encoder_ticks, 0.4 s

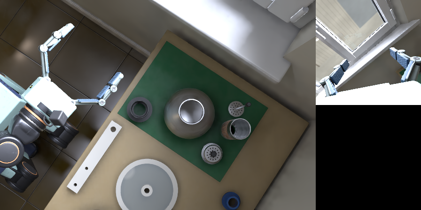R joints -28 -17 0 134 97 62 87, 254 398 457, 0 99 -13, 91 -5 -41, 138. Torso joints 277. Base. Camera 472 329 1345, -4 7 -100, 76 64 1
1726,1857,2047,3578,3148,2751,3036,138,277,0,0,2048

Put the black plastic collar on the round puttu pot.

1727,1856,2045,3579,3147,2754,3037,138,277,14,32,2113
